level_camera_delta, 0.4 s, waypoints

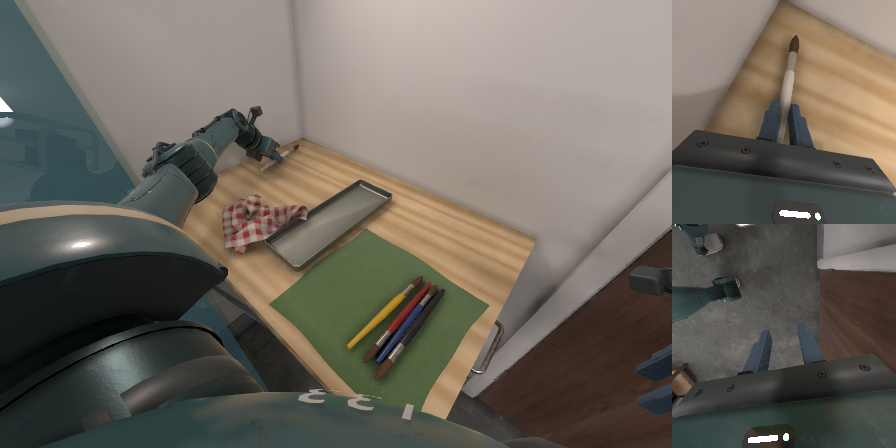R 399 373 109, 0 100 0, 63 0 78, 36. L -196 413 785, 33 75 58, 87 0 -50, 15. Base. Head 38 42. Camera 1249, 0 67 74, 100 0 0

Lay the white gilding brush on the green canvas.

R500500500 L500490497500500500495 B500500500
